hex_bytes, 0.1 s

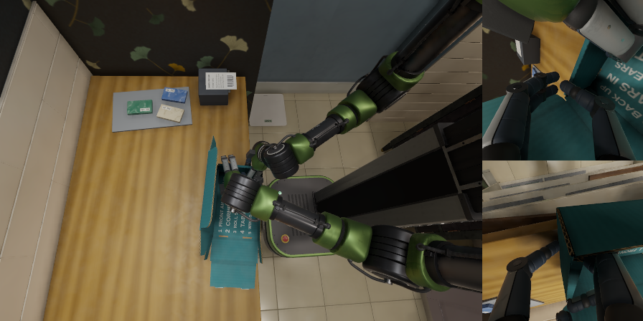R 74 795 243, -31 94 -15, 1 -15 -99, 4, tips 0 -11 143, 12 10 144, -12 10 144. L 7 729 245, -17 60 78, 11 80 -59, 1, tips 0 4 141, 12 -13 146, -12 -14 146. Base. Camera 1675, 6 94 33, 100 -7 0

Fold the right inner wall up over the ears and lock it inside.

800800800800800800FFF800800800800800800800800800800800800800800800A6B800800800800800800800800800800800800
